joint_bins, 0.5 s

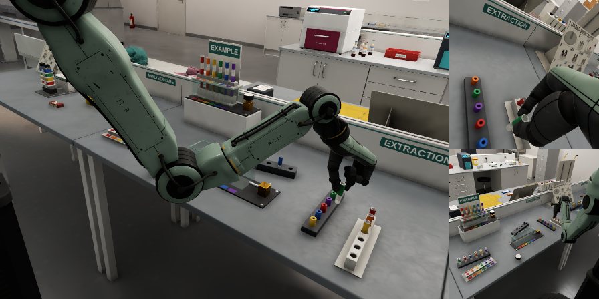R joints 30 22 102 0 -87 1, 622 -293 143, 0 1 -100, 85 -52 0, 1, tips 19 41 148, 22 70 150, 8 53 85, -13 49 75. Torso joints 685. Base. Camera -93 -591 587, 61 65 -45, 74 -66 5

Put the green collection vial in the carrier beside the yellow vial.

158 138 97 143 148 105 0 128 128 128 128 128 128 128 128 128 128 128 128 128 128 128 128
